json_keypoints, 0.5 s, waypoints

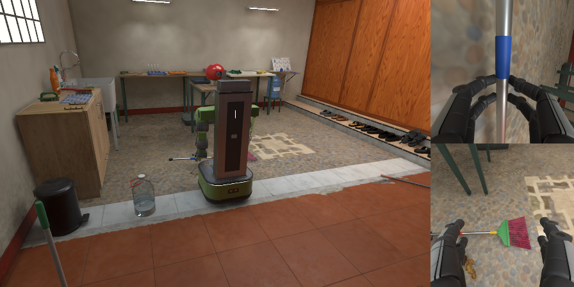R 539 -420 466, 69 -1 -72, -1 -100 0, 126, tips 18 -74 147, 18 74 147, -18 74 147, -18 -74 147. L 627 116 79, 69 6 -72, 72 -5 69, 14, tips 18 15 146, 18 -15 146, -18 -15 146, -18 15 146. Base. Camera -1859 707 1347, 88 -29 -39, -30 -95 2
{"right": {"points": [455.9, -419.7, 552.3, 539.7, -347.3, 465.8, 538.8, -493.4, 466.0], "thumb": [18.4, -73.9, 146.5], "index": [18.4, 73.9, 146.8], "middle": [-18.4, 74.4, 146.7], "ring": [-18.4, -74.2, 146.8]}, "left": {"points": [544.2, 107.9, 165.3, 639.9, 114.8, 91.2, 615.1, 116.5, 67.3], "thumb": [18.2, 14.9, 146.0], "index": [18.4, -15.5, 146.0], "middle": [-18.4, -15.4, 146.5], "ring": [-18.4, 15.2, 145.6]}, "base": [0.0, 0.0, 0.000]}

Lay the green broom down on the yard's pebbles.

{"right": {"points": [455.9, -419.9, 552.2, 539.6, -347.5, 465.7, 538.8, -493.6, 466.0], "thumb": [18.8, -74.5, 146.5], "index": [18.4, 74.4, 147.4], "middle": [-18.4, 74.8, 146.8], "ring": [-18.4, -74.3, 146.8]}, "left": {"points": [542.8, 110.5, 125.5, 633.3, 111.2, 46.1, 618.8, 111.2, 32.1], "thumb": [18.2, -11.1, 132.0], "index": [18.4, 20.6, 124.9], "middle": [-18.4, 22.2, 123.0], "ring": [-18.4, -17.6, 127.4]}, "base": [-0.1, 0.0, 0.000]}
